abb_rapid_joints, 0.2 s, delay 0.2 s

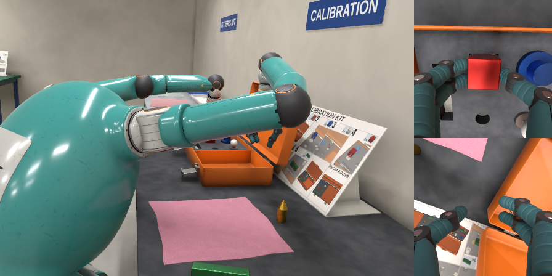R joints 124 102 -70 112 113 -103 -37, 432 -352 179, 0 1 -100, 18 98 1, 41, tips 0 -30 145, 12 29 146, -12 29 147. L joints 128 25 -78 44 -92 95 4, 662 22 83, 10 12 -99, 74 -67 0, 37, tips 0 28 145, 12 -26 146, -12 -26 146. Torso joints 340. Base. Camera -490 -821 441, 78 58 -25, 61 -79 7
T_ROB_R: MoveAbsJ [123.8,101.9,-69.9,112.5,112.6,-102.6,-37.4], vmax, fine, tool0;
T_ROB_R: g_MoveTo 41.1;
T_ROB_R: Set_thumb [0.0,-29.6,145.0];
T_ROB_R: Set_index [11.5,28.5,146.4];
T_ROB_R: Set_middle [-11.5,28.7,146.7];
T_ROB_L: MoveAbsJ [127.5,25.5,-77.8,44.4,-92.2,95.4,3.9], vmax, fine, tool0;
T_ROB_L: g_MoveTo 36.5;
T_ROB_L: Set_thumb [0.0,28.1,145.2];
T_ROB_L: Set_index [11.5,-25.6,146.4];
T_ROB_L: Set_middle [-11.5,-25.5,146.4];
Set_torso [340.1];
Set_base [0.0,0.0,0.0];

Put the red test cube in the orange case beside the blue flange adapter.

T_ROB_R: g_MoveTo 41.2;
T_ROB_R: Set_thumb [0.0,-29.4,145.0];
T_ROB_R: Set_index [11.5,28.8,146.3];
T_ROB_R: Set_middle [-11.5,28.9,146.4];
T_ROB_L: MoveAbsJ [126.4,25.8,-78.1,45.6,-92.5,94.5,4.6], vmax, fine, tool0;
T_ROB_L: g_MoveTo 21.6;
T_ROB_L: Set_thumb [0.0,11.7,140.3];
T_ROB_L: Set_index [11.5,-11.9,142.6];
T_ROB_L: Set_middle [-11.5,-11.9,142.6];
Set_base [-0.2,0.2,0.0];
